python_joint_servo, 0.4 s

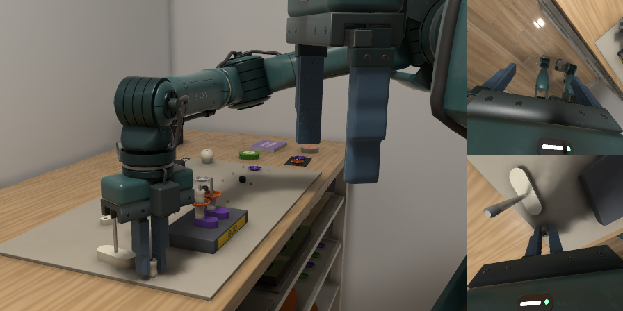R joints 73 22 -81 85 -106 91 -65, 494 -75 876, 1 0 -100, -81 -59 -1, 15. L joints 104 51 -80 123 -71 103 -105, 348 182 1085, 0 0 -100, 0 -100 0, 110. Torso joints 392. Base. Camera 471 535 1165, -13 -96 -24, -99 14 0
right.servo_j([1.273, 0.392, -1.411, 1.487, -1.855, 1.586, -1.131])
right.gripper.move(0.015)
left.servo_j([1.813, 0.891, -1.392, 2.144, -1.237, 1.790, -1.837])
left.gripper.move(0.110)
torso.move(0.392)
base.move(0.000, 0.000, 0.000)

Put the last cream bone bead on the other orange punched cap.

right.servo_j([1.339, 0.508, -1.357, 1.648, -1.774, 1.679, -1.111])
right.gripper.move(0.010)
left.servo_j([1.814, 0.889, -1.392, 2.144, -1.236, 1.790, -1.836])
